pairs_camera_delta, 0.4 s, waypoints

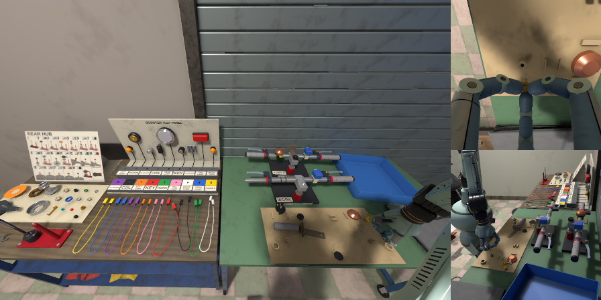R 645 347 618, 0 77 64, 51 -55 67, 7, tips 0 -13 132, 10 6 132, -9 5 132. Base. Camera 740, 0 -77 -64

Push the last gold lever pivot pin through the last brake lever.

position x=-132 y=-73 z=+33 rotation rx=-0.7 ry=-12.4 rz=-9.9 grip=-7 thumb thumb_x=+0 thumb_y=+9 thumb_z=-7 index index_x=-10 index_y=-7 index_z=-8 middle middle_x=+9 middle_y=-6 middle_z=-7 | base forward=+0 left=+0 turn_left=+0.0
